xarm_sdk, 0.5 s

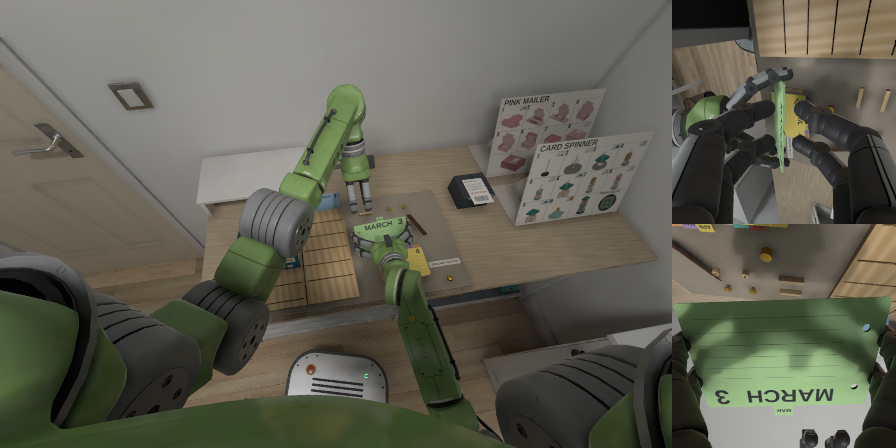R 492 -89 169, 81 12 -57, -24 96 -14, 126, tips 18 -81 142, 18 81 141, -18 81 141, -18 -81 141. L 521 -17 269, -37 -20 -91, 90 16 -40, 16, tips 18 16 147, 18 -16 147, -18 -16 146, -18 16 146. Base. Camera 103 5 860, 51 5 -86, 10 -99 0
right.set_servo_cartesian([491.6, -89.1, 168.6, -166.2, 53.7, -154.8])
right.set_gripper_position(850)
right.move_thumb(18.5, -80.6, 141.7)
right.move_index(18.4, 81.2, 141.1)
right.move_middle(-18.4, 81.5, 140.9)
right.move_ring(-18.4, -81.0, 141.1)
left.set_servo_cartesian([520.9, -17.2, 268.8, -156.3, 7.0, 102.9])
left.set_gripper_position(108)
left.move_thumb(18.4, 16.2, 146.7)
left.move_index(18.4, -15.8, 146.7)
left.move_middle(-18.4, -15.5, 146.4)
left.move_ring(-18.4, 16.1, 146.3)
base.move(0.0, 0.0, 0.0)

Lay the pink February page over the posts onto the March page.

right.set_servo_cartesian([481.0, -125.0, 137.9, -173.5, 33.5, -161.2])
right.move_thumb(18.5, -60.3, 148.4)
right.move_index(18.4, 46.4, 150.4)
right.move_middle(-18.4, 46.7, 150.3)
right.move_ring(-18.4, -44.4, 150.6)
left.set_servo_cartesian([510.7, 98.3, 229.7, -168.2, 3.3, 103.4])
left.set_gripper_position(110)
left.move_index(18.4, -15.9, 146.7)
left.move_middle(-18.4, -15.7, 146.4)
left.move_ring(-18.4, 15.8, 146.2)
base.move(0.1, 0.2, 0.0)
